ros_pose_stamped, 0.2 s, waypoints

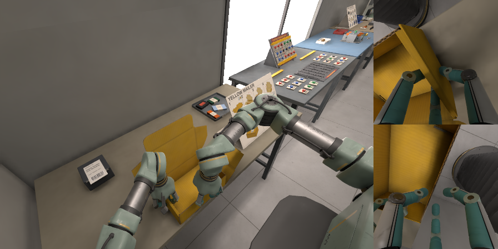R 430 50 99, 10 1 -99, -97 21 -10, 36, tips 0 -26 146, 22 13 147, -22 13 147. L 533 153 42, -5 -4 -100, -1 100 -4, 3, tips 0 15 144, 5 -4 142, -5 -4 141. Base. Camera 215 281 703, 60 -49 -64, -67 -74 -6
right_pose: {position: {x: 0.4299, y: 0.0497, z: 0.0986}, orientation: {x: -0.627, y: 0.777, z: -0.026, w: 0.043}}
right_gripper: {position: 0.0355}
right_thumb: {thumb_x: 0.0000, thumb_y: -0.0261, thumb_z: 0.1461}
right_index: {index_x: 0.0222, index_y: 0.0129, index_z: 0.1468}
right_middle: {middle_x: -0.0221, middle_y: 0.0128, middle_z: 0.1468}
left_pose: {position: {x: 0.5326, y: 0.1531, z: 0.0425}, orientation: {x: 0.005, y: -0.999, z: 0.021, w: 0.026}}
left_gripper: {position: 0.0025}
left_thumb: {thumb_x: 0.0000, thumb_y: 0.0151, thumb_z: 0.1441}
left_index: {index_x: 0.0050, index_y: -0.0039, index_z: 0.1416}
left_middle: {middle_x: -0.0046, middle_y: -0.0044, middle_z: 0.1410}
base: {forward: 0.0000, left: 0.0000, turn_left: 0.000}

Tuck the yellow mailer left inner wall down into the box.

right_pose: {position: {x: 0.4307, y: 0.1098, z: 0.1085}, orientation: {x: -0.554, y: 0.826, z: -0.056, w: 0.088}}
right_gripper: {position: 0.0357}
right_index: {index_x: 0.0220, index_y: 0.0133, index_z: 0.1470}
right_middle: {middle_x: -0.0219, middle_y: 0.0133, middle_z: 0.1470}
left_pose: {position: {x: 0.5317, y: 0.1627, z: 0.0420}, orientation: {x: 0.005, y: -0.999, z: 0.021, w: 0.027}}
left_gripper: {position: 0.0234}
left_thumb: {thumb_x: 0.0000, thumb_y: -0.0095, thumb_z: 0.1277}
left_index: {index_x: -0.0219, index_y: 0.0125, index_z: 0.1172}
left_middle: {middle_x: 0.0212, middle_y: 0.0122, middle_z: 0.1179}
